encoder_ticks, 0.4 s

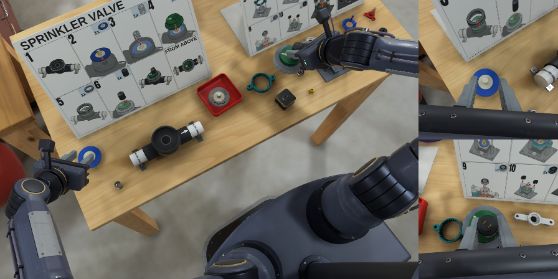R joints 83 25 88 124 -80 34 -135, 471 -279 97, 64 6 -76, 10 -100 0, 27. L joints 63 29 48 94 -4 43 109, 521 349 70, 45 -44 -77, -69 -72 0, 34. Torso joints 458. Base. Camera 135 213 936, 28 -18 -94, -54 -84 0
2992,2334,3050,3461,1139,2431,513,27,2767,2383,2589,3115,2008,2539,3293,34,458,0,0,2048

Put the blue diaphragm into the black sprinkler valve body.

2993,2334,3050,3461,1140,2431,513,0,2744,2404,2572,3113,1995,2519,3300,34,458,0,0,2048
